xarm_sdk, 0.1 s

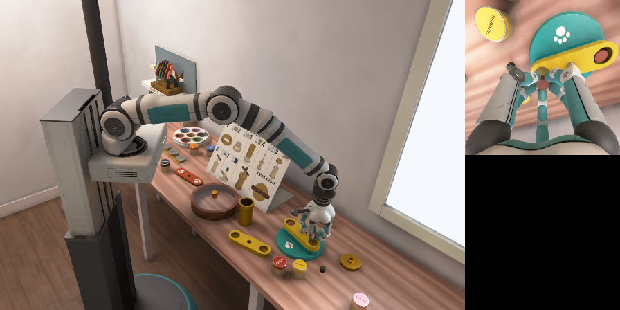R 743 -106 99, 0 0 -100, 62 79 0, 22, tips 0 -18 147, 18 -5 146, 11 16 146, -11 15 147, -18 -6 146. Base. Camera 427 -1064 1004, 0 85 -52, 100 2 4
arm.set_servo_cartesian([742.6, -106.2, 99.5, -179.9, -0.2, 141.8])
arm.set_gripper_position(116)
arm.move_thumb(0.0, -18.2, 146.5)
arm.move_index(18.2, -5.3, 146.3)
arm.move_middle(11.4, 15.8, 146.0)
arm.move_ring(-11.5, 14.9, 146.6)
arm.move_little(-18.4, -6.3, 145.6)
base.move(0.0, 0.0, 0.0)

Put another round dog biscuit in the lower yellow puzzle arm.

arm.set_servo_cartesian([743.2, -106.6, 81.3, -180.0, 0.0, 141.8])
arm.set_gripper_position(94)
arm.move_thumb(0.0, -16.4, 146.1)
arm.move_index(16.6, -4.7, 145.6)
arm.move_middle(10.4, 14.6, 145.7)
arm.move_ring(-9.2, 13.7, 145.5)
arm.move_little(-18.3, -6.3, 145.5)
base.move(-0.2, 0.2, 0.0)
